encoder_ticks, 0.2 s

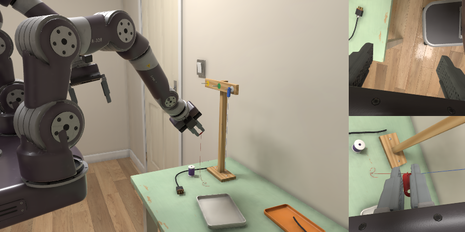R joints -16 6 63 71 31 -9 91, 589 -57 1013, 74 12 -67, 66 -36 66, 15. L joints -4 -14 -3 145 24 47 63, 266 106 1130, 10 -31 -94, -95 24 -18, 94. Torso joints 742. Base. Camera -70 -764 1314, 59 76 -25, 79 -62 -1
1866,2122,2759,2856,2405,1941,3084,15,1999,1891,2013,3697,2326,2584,2759,94,742,0,0,2048

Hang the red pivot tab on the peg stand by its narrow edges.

1871,2114,2729,2871,2365,1980,3018,0,1999,1891,2013,3697,2326,2584,2760,94,742,0,0,2048
